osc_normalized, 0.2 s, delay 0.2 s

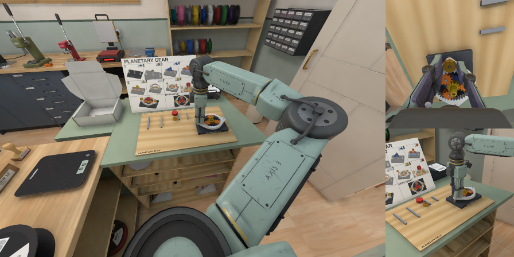R 706 -176 73, 0 0 -100, 97 -23 0, 28. Camera 235 -20 491, 69 -18 -70, -25 -97 0

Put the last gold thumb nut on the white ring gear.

[0.001, 0.003, 0.047, 0.000, 0.000, 0.000, 0.34]
